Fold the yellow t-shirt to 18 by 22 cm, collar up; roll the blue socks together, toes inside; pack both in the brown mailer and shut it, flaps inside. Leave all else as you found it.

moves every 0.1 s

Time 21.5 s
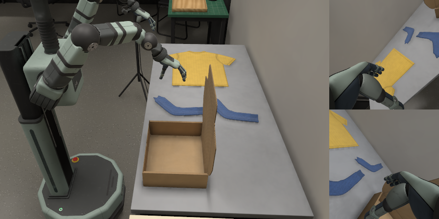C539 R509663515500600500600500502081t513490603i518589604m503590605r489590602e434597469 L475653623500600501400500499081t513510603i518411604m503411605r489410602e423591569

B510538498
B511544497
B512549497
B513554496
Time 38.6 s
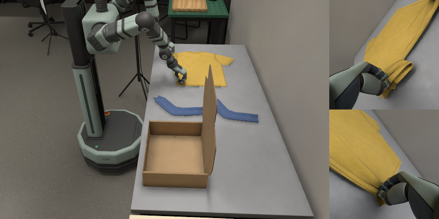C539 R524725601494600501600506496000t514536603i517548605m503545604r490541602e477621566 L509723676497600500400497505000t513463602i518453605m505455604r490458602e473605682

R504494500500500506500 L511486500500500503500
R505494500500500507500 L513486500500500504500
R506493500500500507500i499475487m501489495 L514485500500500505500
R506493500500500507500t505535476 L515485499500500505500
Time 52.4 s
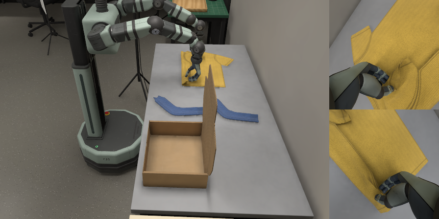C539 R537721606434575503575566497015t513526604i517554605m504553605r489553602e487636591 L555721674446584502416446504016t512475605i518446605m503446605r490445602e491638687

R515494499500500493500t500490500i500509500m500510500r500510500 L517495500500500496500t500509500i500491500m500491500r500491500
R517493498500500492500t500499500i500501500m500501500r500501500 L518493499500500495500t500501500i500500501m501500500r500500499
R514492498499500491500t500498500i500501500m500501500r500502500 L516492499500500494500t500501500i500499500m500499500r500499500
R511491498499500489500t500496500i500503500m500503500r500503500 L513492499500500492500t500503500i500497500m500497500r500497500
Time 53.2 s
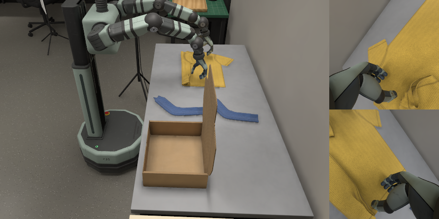C539 R549715604460592502592540496043t512512604i518567605m504567605r489567602e485629584 L569715673467594501406467504043t512488605i518433605m504433605r490432602e492639687

R504490499499500486500i500501500 L508490500500500488500
R503489499500500486500 L506490500499500489500
R502489499500500487500 L505490500499500489500
R501490499500501488500 L504490500500500489500
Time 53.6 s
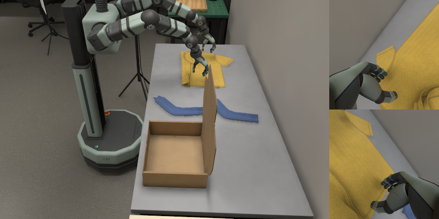C539 R551711603480598501598520496045t512510604i518568605m504568605r489568602e482623578 L573711673484599500401484504044t512489605i518432605m504432605r490432602e490632687

R500491499500500488500 L502491500500500490500
R499492499500500489500 L500492500499500491500
R498493499500500491500 L499492500499500493500
R498494500500500493500 L499493500500500494500
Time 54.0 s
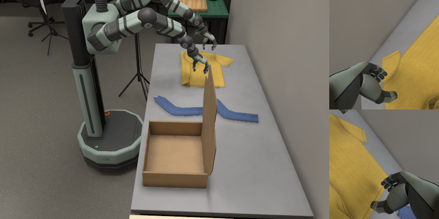C539 R552708603495600500600505496045t512510604i518568605m504568605r489568602e479620574 L574708673496600500400496504044t512489605i518432605m504432605r490432602e488626687

R499497500500500496500
hold
hold
L498499501
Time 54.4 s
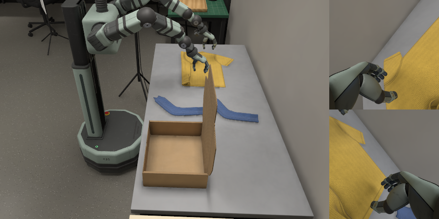C539 R552707603500600501600500496045t512510604i518568605m504568605r489568602e478619573 L575707673500600500400500504044t512489605i518432605m504432605r490432602e487625687

L498499501
L497499500500500499500
L487500499500500496500
L474501499499500492500
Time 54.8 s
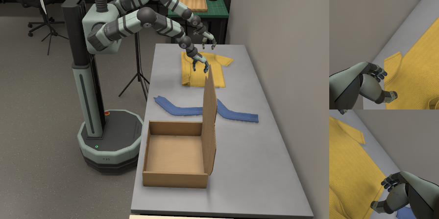C539 R553707603499600501600501496045t512510604i518568605m504568605r489568602e478619573 L573707673502600500400502504044t512489605i518432605m504432605r490432602e486623687

L466503499499500490500
L464506498499500488500
L466510498500500487500
L471514499500500487500
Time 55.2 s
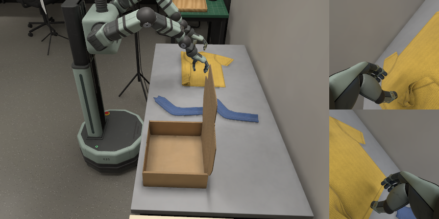C539 R552707603500600501600500496045t512510604i518568605m504568605r489568602e478619573 L559710672520598499402520504044t512489605i518432605m504432605r490432602e481614685

L478517499499500489500
L484518499499500492500
L490520500
L495520500
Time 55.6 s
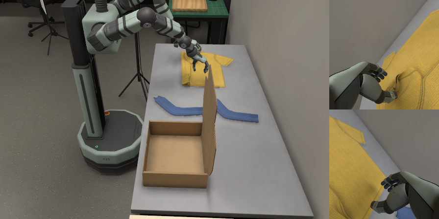C539 R552707603500600501600501496045t512510604i518568605m504568605r489568602e478619573 L552718672531595498405531504044t512489605i518432605m504432605r490432602e483618682

L503512501
L509504501
L512500501
L513499501
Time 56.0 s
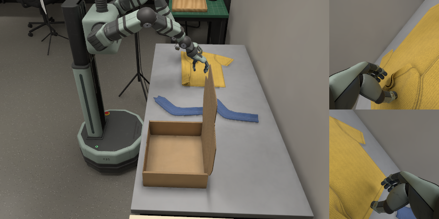C539 R552707603500600501600500496045t512510604i518568605m504568605r489568602e478619573 L555722672531595498405531504044t512489605i518432605m504432605r490432602e485622682

L514499501
L514500501
L515500501
L516499501
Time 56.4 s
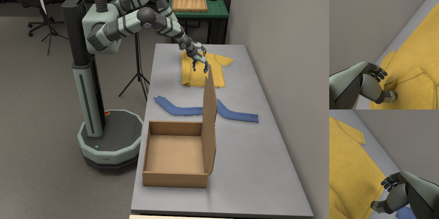C539 R552707603500600501600500496045t512510604i518568605m504568605r489568602e478619573 L562722672531595498405531504044t512489605i518432605m504432605r490432602e487625683

L516499501
L517499502
L516500502
L515499502
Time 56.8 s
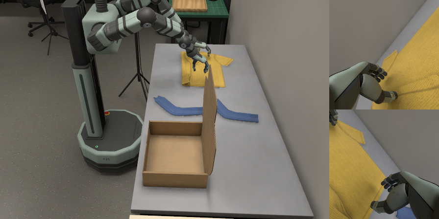C539 R552707603500600501600500496045t512510604i518568605m504568605r489568602e478619573 L569722673531595498405531504044t512489605i518432605m504432605r490432602e488629684

L513499501501500501500
L511498501501500504500
L510495500500500507500
L509493500500500509500
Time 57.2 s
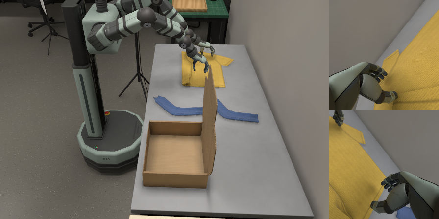C539 R552707603500600501600500496045t512510604i518568605m504568605r489568602e478619573 L575721673525597499403525504044t512489605i518432605m504432605r490432602e489632685

L508491501500500509500
L507488501500500509500
L506487500500500509500
L505486500501500509500
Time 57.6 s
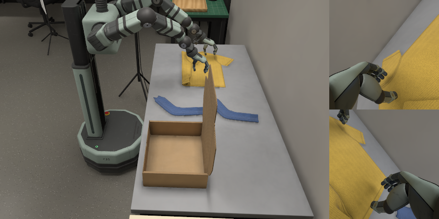C539 R552707603500600501600500496045t512510604i518568605m504568605r489568602e478619573 L578717673511599499401511504044t512489605i518432605m504432605r490432602e490632686

L504486500501500509500
L502487499500500507500
L500492500500500504500
hold
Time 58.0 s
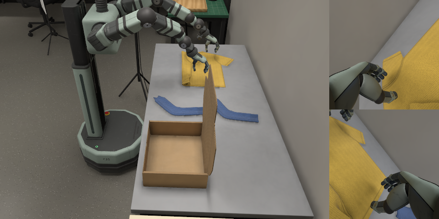C539 R552707603500600501600500496045t512510604i518568605m504568605r489568602e478619573 L580712673501600500400501504044t512489605i518432605m504432605r490432602e490633686

hold
hold
B503500500
B511500500
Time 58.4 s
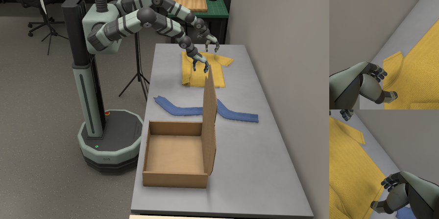C539 R553707603500600501600500496045t512510604i518568605m504568605r489568602e479619573 L580712673501600500400501504044t512489605i518432605m504432605r490432602e490633686

B522501500
B532501500
B539501500
B542501500
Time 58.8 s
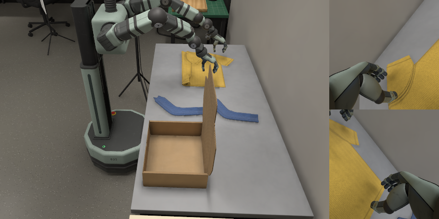C539 R568707602499600500600501496045t512510604i518568605m504568605r489568602e492619573 L595713673501600500400501504044t512489605i518432605m504432605r490432602e503634686

R498498500 B541501500
B536500500
B527500500
B516500500
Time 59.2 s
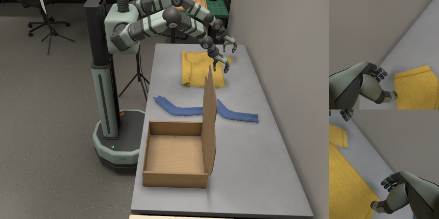C539 R582707602499600501600501496045t512510604i518568605m504568605r489568602e507619572 L610713672500600500400500504044t512489605i518432605m504432605r490432602e519633686

hold
hold
hold
hold
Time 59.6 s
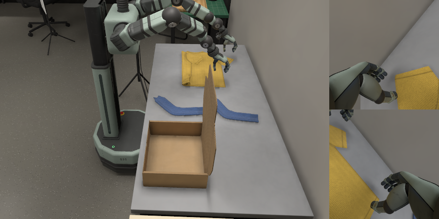C539 R582706602500600501600500496045t512510604i518568605m504568605r489568602e508619572 L609711672501600500400501504044t512489605i518432605m504432605r490432602e520633686

hold
hold
hold
hold
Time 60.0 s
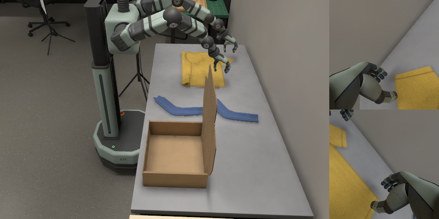C539 R582707602499600501600501496045t512510604i518568605m504568605r489568602e508619572 L610712672501600500400501504044t512489605i518432605m504432605r490432602e520633686

hold
hold
R499503503t500498500i500502500m500502500r500503500 L497505498
R499507505i500503500m500503500 L494511496
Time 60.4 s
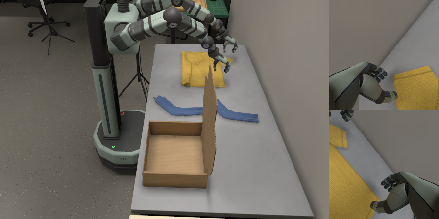C539 R582708603500600501600501496047t512510604i518569605m504569605r489569602e509619572 L609714672501600500400501504044t512489605i518432605m504432605r490432602e520634686

R499509507t500498500 L492515494
R498510508 L492515494
R498510508 L493514494500500501500
R499508506 L494512495
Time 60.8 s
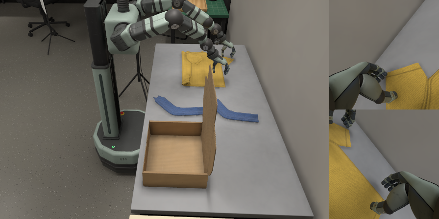C539 R582712605499600500600501496050t512508604i518570605m504571605r489571602e511622575 L607719669500600500400500504044t512489605i518432605m504432605r490432602e520636684

R499504504499500499500 L496507497
hold
hold
hold
hold
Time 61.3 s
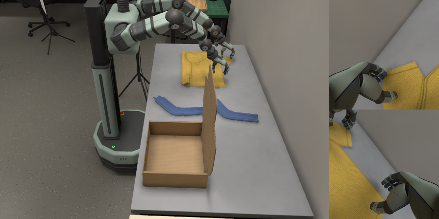C539 R582713606500600500600500496050t512508604i518571605m504571605r489571602e511622576 L606722668500600500400500504044t512489605i518432605m504432605r490432602e521637683

hold
hold
R500499500
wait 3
L499500500
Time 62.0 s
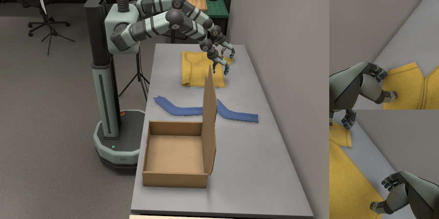C539 R583713606500600500600500496050t512508604i518571605m504571605r489571602e511623576 L606722669500600500400500504044t512489605i518432605m504432605r490432602e521637683

L500503499
L501506499
L502507499
L501507499
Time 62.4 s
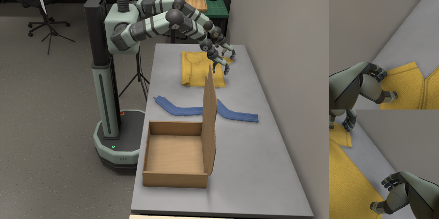C539 R583713606500600500600500496050t512508604i518571605m504571605r489571602e511623576 L607724668500600500400500504044t512489605i518432605m504432605r490432602e521640683

L500506499
L499505500
L498505500
hold
hold
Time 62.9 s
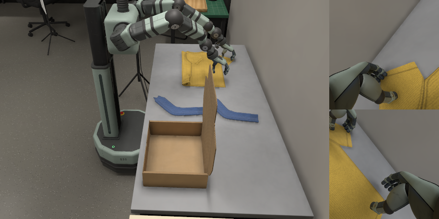C539 R582713606500600500600500496050t512508604i518571605m504571605r489571602e511623576 L608725668501600500400501504044t512490605i518433605m504433605r490432602e522642683

Lt501499499
Lt501499500
L497504500i500498501
Lt501499500
hold
L495504500t501499500i500497500
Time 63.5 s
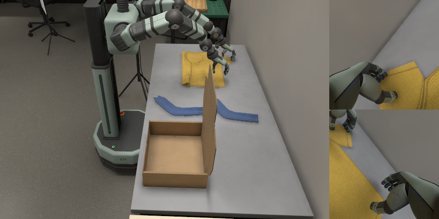C539 R582713606500600500600500496050t512508604i518571605m504571605r489571602e511623576 L608725668501600500400501504043t513489604i517434606m504433605r490432602e522642683

L494503500t500498500i500501500r500503500
L494503500t500492499i500506499m500502499r500507500
L494504501t501481497i500514498m500506499
L493504501t503468490i500521495m500511498r500505500
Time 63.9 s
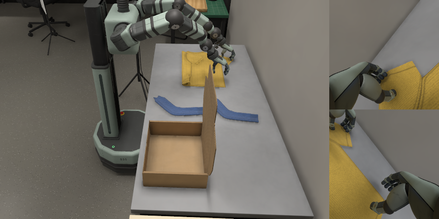C539 R583713606500600500600500496050t512508604i518571605m504571605r489571602e511623576 L607725668501600500400501504039t513485604i517434605m504433605r490436602e521640683

L494503501t504463484i500524493m500514497r500504500
L495502500t502476490i500517495m500512498r500506500
L495502500t500493498i500508498r500508500
L495502500t500500501i499506499m500502501r500507500
